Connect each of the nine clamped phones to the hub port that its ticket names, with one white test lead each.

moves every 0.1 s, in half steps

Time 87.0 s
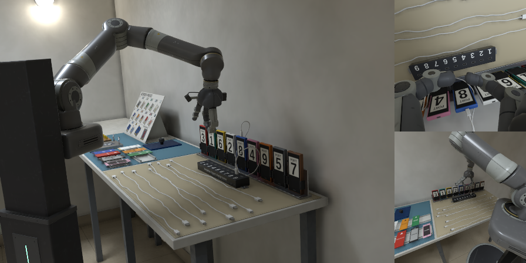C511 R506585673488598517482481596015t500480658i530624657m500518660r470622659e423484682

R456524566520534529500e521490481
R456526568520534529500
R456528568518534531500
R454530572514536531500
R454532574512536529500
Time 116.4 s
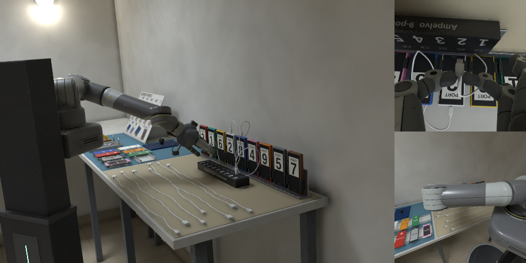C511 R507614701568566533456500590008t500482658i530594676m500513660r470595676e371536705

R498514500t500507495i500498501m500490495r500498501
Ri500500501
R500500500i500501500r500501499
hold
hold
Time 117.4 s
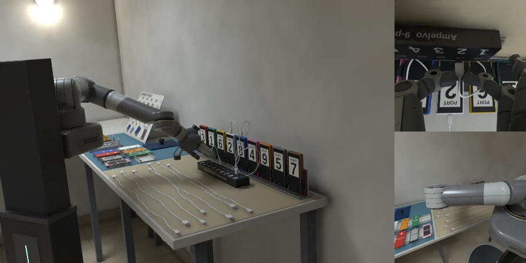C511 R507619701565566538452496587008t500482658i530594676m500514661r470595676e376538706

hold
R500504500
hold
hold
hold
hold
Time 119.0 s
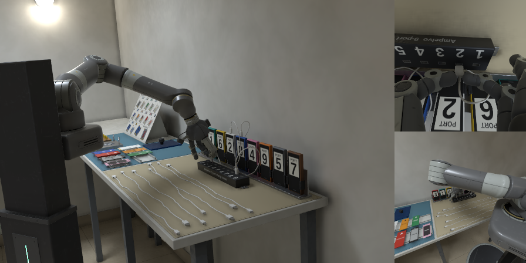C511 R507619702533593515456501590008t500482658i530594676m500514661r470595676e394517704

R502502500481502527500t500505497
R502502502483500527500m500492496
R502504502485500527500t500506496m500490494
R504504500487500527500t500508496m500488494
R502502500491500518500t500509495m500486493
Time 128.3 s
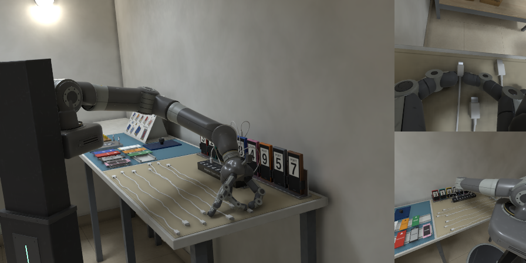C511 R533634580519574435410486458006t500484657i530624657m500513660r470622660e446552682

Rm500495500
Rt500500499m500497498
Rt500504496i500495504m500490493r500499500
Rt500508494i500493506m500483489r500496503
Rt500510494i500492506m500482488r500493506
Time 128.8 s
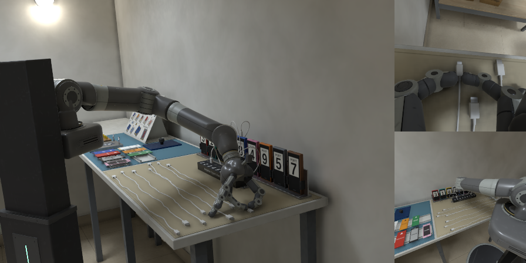C511 R533634579519574435410486458005t500484657i530620661m500512660r470618663e446552682

R498498500t500511494i500492506m500481489r500493506
R498494500t500512494i500492506r500492506
R500484500t500512493i500492505
R500474500i500492505r500495504
R500464500t500511493i500492505m500484490r500498502
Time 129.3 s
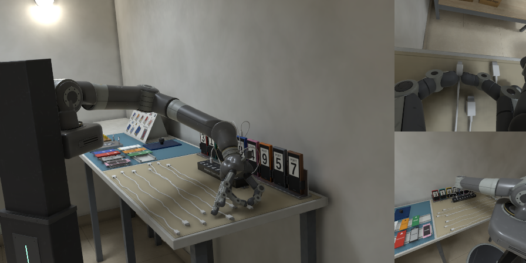C511 R533630579518574435410486458004t500484658i530609668m500511660r470609670e446550682

R500462500t500507495i500492505m500489494r500499501
R500476500t500506496i500492504m500492495
Ri500491504
Ri500493504
hold
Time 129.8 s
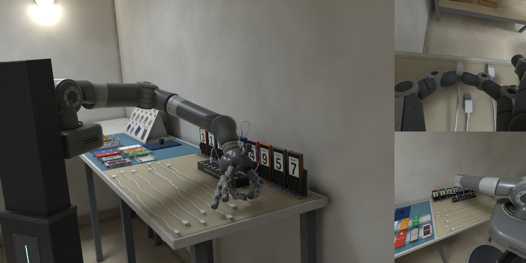C511 R533625579519574435410486458004t500484658i530596675m500511660r470607671e445546683

R500496500
R500480500
R502458504e496482506
R505434512504504498500e498462506
R507416520508512496500e500446504
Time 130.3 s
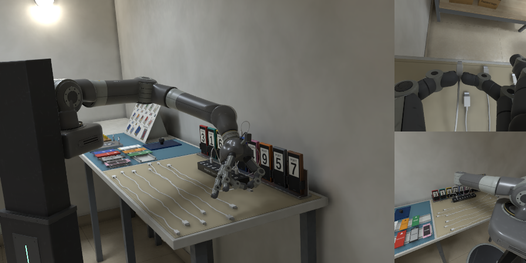C511 R533616581518574436410487459004t500484658i530595677m500511660r470607671e445541684

R510406529516524493500t500507496m500490495
R516406535523532487500t500508495m500489494
R518410537527536485500t500509494m500487492
R516416539529538484500t500510494m500485491
R516424541529536482500t500512493m500483490
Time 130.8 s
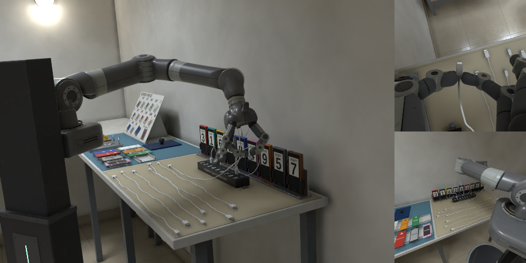C511 R538590592511586450401507489004t500484658i530595677m500512660r470607671e447519680

R518428543529534482500t500513492m500481488
R518434545531534482500
R518440545533532480500
R516444543535528478500
R516446543535528478500
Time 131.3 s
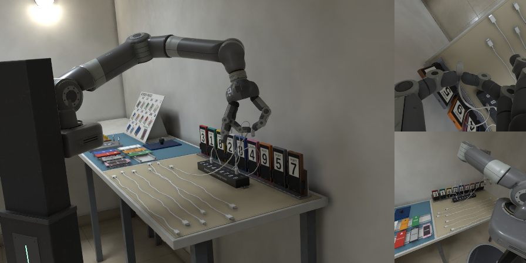C511 R542573604518595474406525524004t500484658i530595677m500512660r470607671e446499674

R514452543535528480500
R514456543535526480500e481448479
R516460543537524478500e479452481
R516462545537524478500
R514466545537522480500
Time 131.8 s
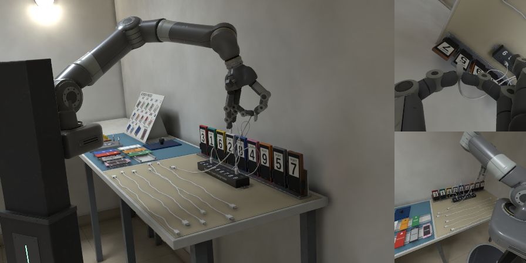C511 R547561617535594500422529556004t500484658i530595677m500512660r470607671e441485669

R514470545537522480500
R516476545539522480500
R516482547539522480500
R516488547539522480500
R515496551539522480500
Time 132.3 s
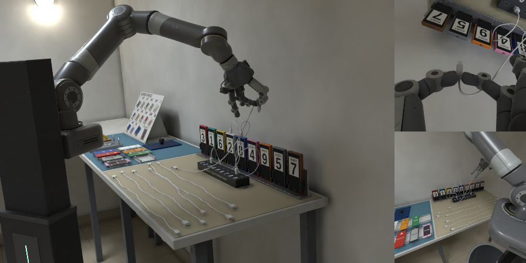C511 R552556631554581523442517579004t500484658i530595677m500512660r470607671e434474665

R517508555539522482500e486488497
R519526559539520482500e496500504
R521564561529514486500e513524515
R521596557516508493500e529548526
R514606541508504496500e535558526
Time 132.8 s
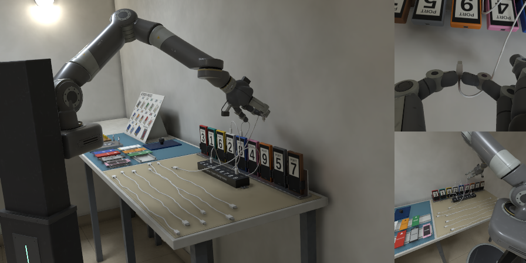C511 R558571647567566533455500589004t500484658i530595677m500512660r470607671e435478668

R507596522e533556520
R502576508e527546513
R500556502e520534509
R500536500t500511492i500499500m500483490
R500522502t500508494i500498500m500489494r500499500
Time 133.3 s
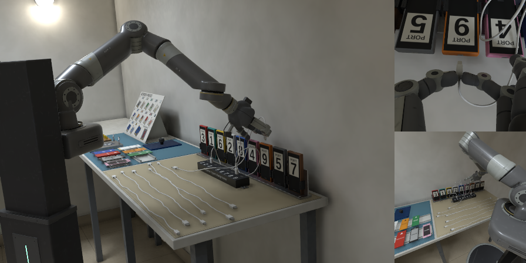C511 R559587649568566534455500589004t500484658i530594677m500512660r470607671e442489671

R500508500t500506496m500492496
Rt500506497m500489495r500499501
Ri500501500m500489494r500495503
Rr500495503
Ri500501500r500499500
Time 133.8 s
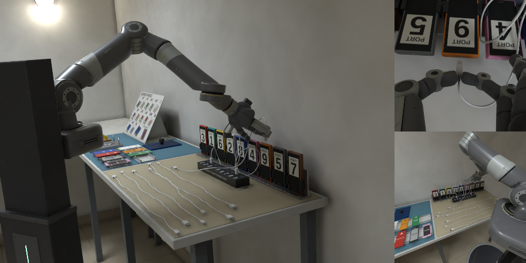C511 R559588649567566534455500589004t500484658i530594677m500511661r470602674e442489671

Rt500507496r500499500
hold
Rr500496502
R500502500
R500506502500502500500r500496502
R502508502
R500508502
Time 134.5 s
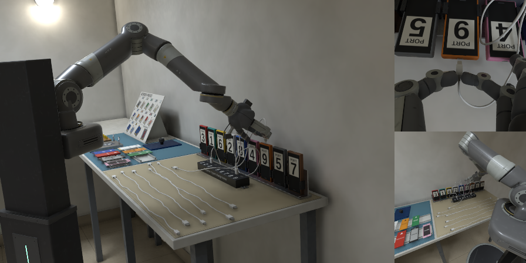C511 R559589649568566533456500590004t500484658i530595676m500511661r470598675e442490671

R500508502t500508496m500489494r500498501
R500508502m500488493r500498501
R500506500t500507496m500490494
Rt500508496m500487493
Rt500509495m500486492
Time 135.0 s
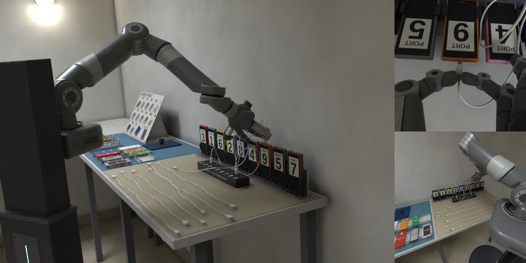C511 R558590649568566533456500590004t500484659i530595676m500511661r470597676e443490671

Rt500511494m500484490
Rt500512493m500482489
R502504502498502502500m500481488r500499500
R502504504494502508500
R504502504489502515500r500499500
R504502504485504521500m500482489r500499500
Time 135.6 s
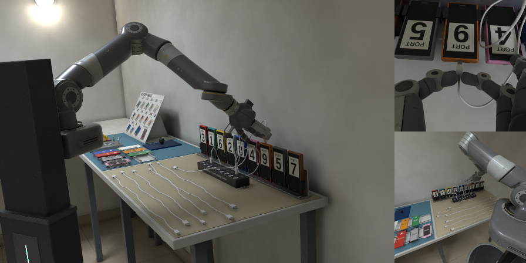C511 R559590649564571530456501590004t500484659i530595676m500511661r470595676e442490672

R502502504483504527500
R502502502482502529500
R502502502483502527500
R502502500483502527500
R502504500483502527500
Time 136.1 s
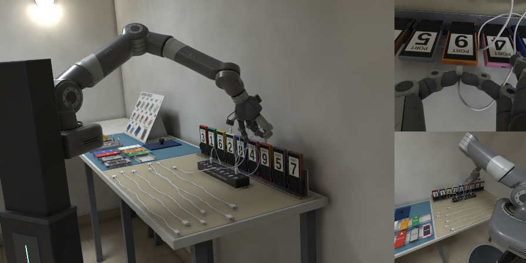C511 R559590649544588517457504590004t500484659i530594676m500511661r470595676e444492671

R502504500483502527500
R500504500483502527500
R500504500483502527500
R500506500485502527500
R502506500487500527500
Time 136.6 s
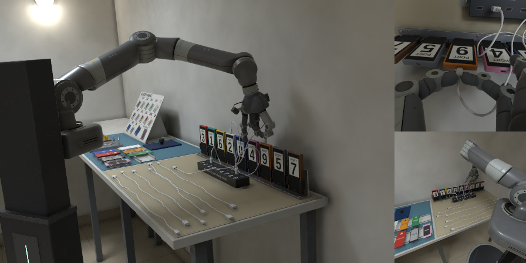C511 R559590649520598501457508590004t500484659i530594676m500511660r470595676e451499669

R502506500489500525500
hold
R498506500498500504500
hold
hold
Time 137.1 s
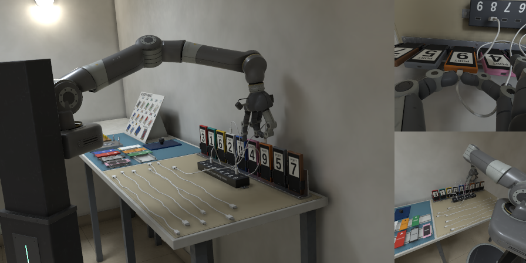C511 R558590649510599495457508590004t500484659i530594676m500511660r470595676e456503665

hold
R500510502t500514492i500501500m500480488
R500514502t500517489m500475483r500501500
R500518504t500518488m500474482
R502522506i500499500
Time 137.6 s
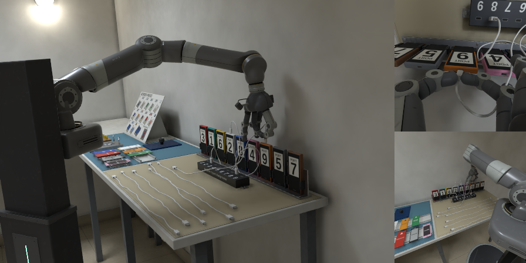C511 R558591649510599495457508590004t500484659i530596676m500511660r470596676e456504665

R500524506r500499500
R500528504
R500530506m500474483
R500530506
R502530506
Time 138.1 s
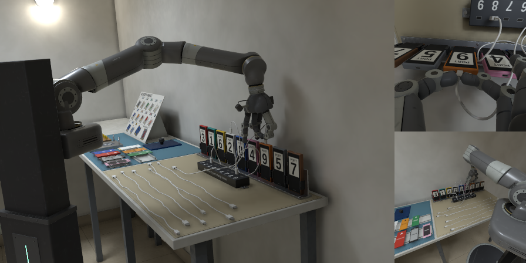C511 R559592649510599495457509590005t500483658i530594676m500511659r470595676e456504666

R504528506
R504522504
R502516504
R500510504
R500506502
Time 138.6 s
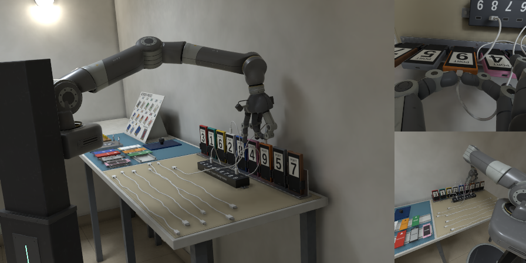C511 R559592649510599495457509590004t500484658i530594676m500511660r470595676e456504665

hold
R500506502
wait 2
R500504502t500516490i500503499m500477484r500503499
R500500502t500508494i500515492m500489492r500513493
R500494502t500498498i500522487m500503498r500521488
R500488504t500495500i500524484m500508500r500526483
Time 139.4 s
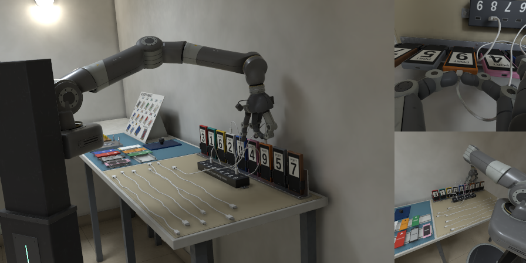C511 R559592649509599496457508590005t500483658i530607670m500511659r470606670e456504665

R498474502t500494500i500518487m500510501
R498464502m500508502r500510492
R498452500t500498500m500503501
R496444500i500501499
R492442500r500501499
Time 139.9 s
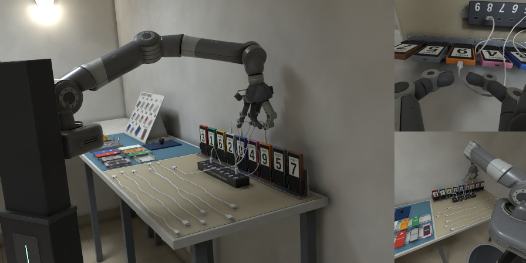C511 R558581649509599496457508590019t500478658i530624657m500520660r470623658e454498664

R490450497
R488464493
R488480493r500502498
R492490496
hold
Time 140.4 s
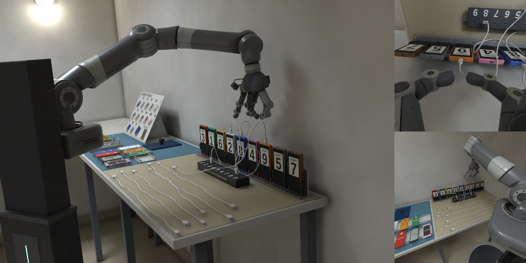C511 R555572648510599496457508590019t500478658i530625657m500520660r470623659e451493664

hold
R500502500
R494500500
R472496493
R445490485502500502500
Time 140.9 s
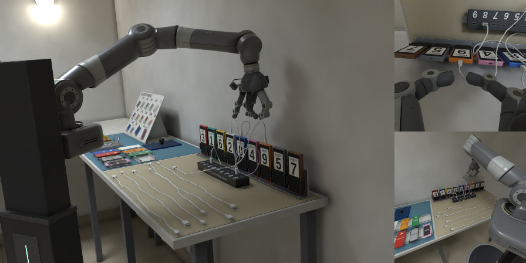C511 R553572648509599496457508590019t500478658i530625657m500520660r470623659e449491665

R408488495506502502500e432452532
R381492510512506507500e414442533
R374500533515508511500
R381508552519510515500
R390518566519516521500
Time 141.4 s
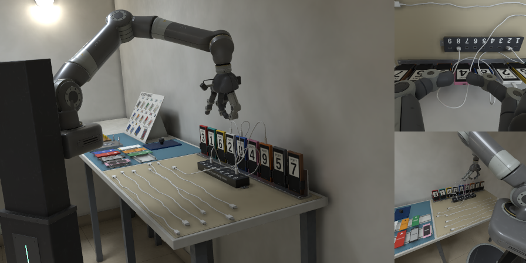C511 R523571653503600508462494592019t500478658i530625657m500520660r470623659e429476672

R396524577519520525500
R403530583516526529500
R411534583514532533500
R424536578512536533500
R434536573510538533500
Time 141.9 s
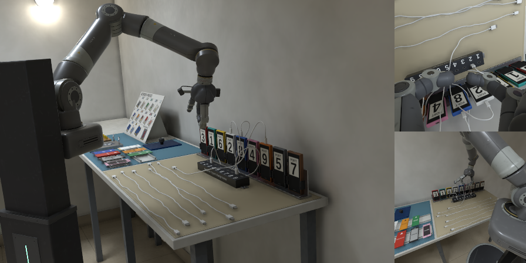C511 R497579675483595524492474596019t500478658i530625657m500520660r470623659e421471672

R442538567510538531500e510510505
R451540561508540530500
R455540556506540528500
R459540550506542528500
R463542546507542526500
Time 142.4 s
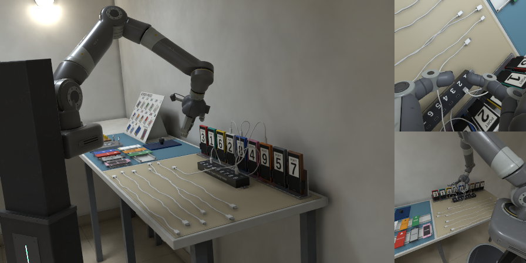C511 R483590692470587540536471589019t500478658i530625657m500520660r470623659e423474673

R468544544507542526500
R468546540505542524500
R472550537505542524500
R472558537505542524500e519528511
R474568535505540522500e519536517
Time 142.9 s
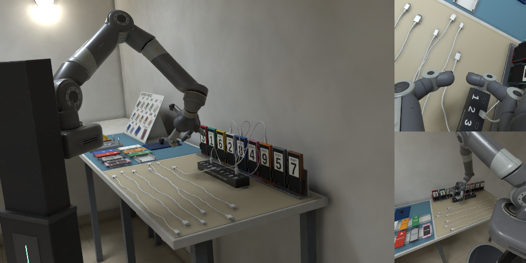C511 R475602703469578555570480568018t500478658i530625657m500520660r470623659e428479675

R476578531503530514500e523546521
R483582523502518508500e523552523
R489568513
R498548504502502500500
R500522500
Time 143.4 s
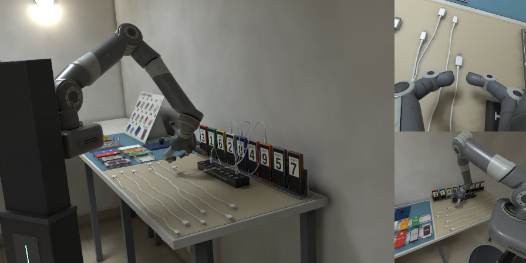C511 R471622710473574562584487553018t500478658i530625657m500520660r470623659e434491679

hold
hold
hold
R496506506
R491516516
